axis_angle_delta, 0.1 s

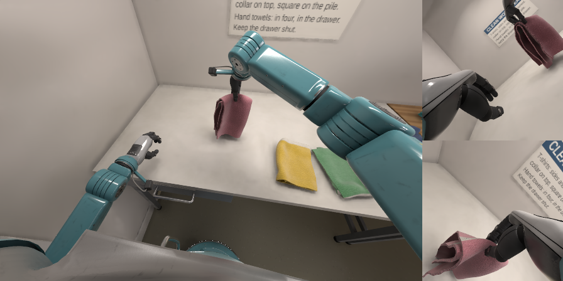R 649 9 1054, 6 -1 -100, 100 0 6, 3, tips 8 30 124, 21 45 124, 4 50 127. L 440 287 924, 61 -1 -79, -79 0 -61, 24, tips 15 -27 124, 21 -66 125, 4 -66 125. Base. Head 10 50. Camera 140 13 1369, 63 11 -77, 18 -98 0

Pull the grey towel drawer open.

right position: 0.0 0.0 0.0; rotation: 0.05 0.76 -0.65 0.1; gripper: 0.0; thumb: 1.1 3.9 -1.8; index: -0.3 -2.2 -1.3; middle: 0.2 -1.6 -0.9
left position: 0.0 0.0 0.0; gripper: 2.4; thumb: 0.0 0.1 0.0; index: 0.0 -0.1 0.0; middle: 0.0 0.0 0.0
